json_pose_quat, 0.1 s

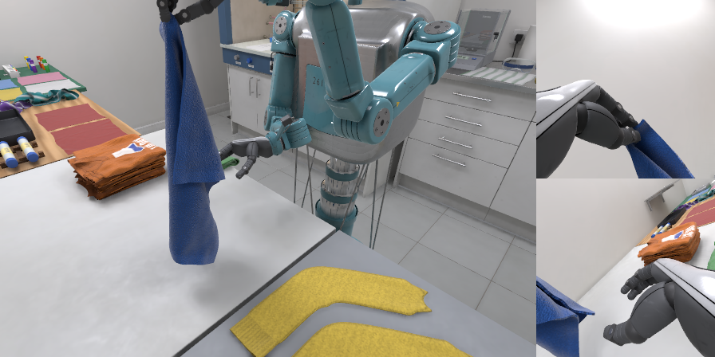R 518 0 968, 89 33 -30, 35 -94 0, 55, tips 15 12 125, 21 82 125, 4 82 125. L 649 80 1326, 63 -43 -64, -53 36 -77, 0, tips 16 -36 126, 22 -50 126, 3 -47 125. Base. Camera 886 553 1364, -57 -62 -54, -74 68 0
{"right": {"position": [0.518, 0.000, 0.968], "rotation": [0.106, -0.794, -0.142, -0.581], "gripper": 0.055, "thumb": [0.015, 0.012, 0.125], "index": [0.021, 0.082, 0.125], "middle": [0.004, 0.082, 0.125]}, "left": {"position": [0.649, 0.080, 1.326], "rotation": [0.199, -0.425, 0.801, -0.373], "gripper": 0.000, "thumb": [0.016, -0.036, 0.126], "index": [0.022, -0.050, 0.126], "middle": [0.003, -0.047, 0.125]}, "base": [0.000, 0.000, 0.000]}

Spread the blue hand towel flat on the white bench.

{"right": {"position": [0.529, -0.001, 0.964], "rotation": [0.101, -0.790, -0.132, -0.590], "gripper": 0.049, "thumb": [0.015, 0.015, 0.124], "index": [0.021, 0.079, 0.125], "middle": [0.004, 0.079, 0.125]}, "left": {"rotation": [0.198, -0.426, 0.801, -0.372], "thumb": [0.017, -0.052, 0.120], "index": [0.020, -0.040, 0.122], "middle": [0.004, -0.044, 0.124]}, "base": [0.000, 0.000, 0.001]}
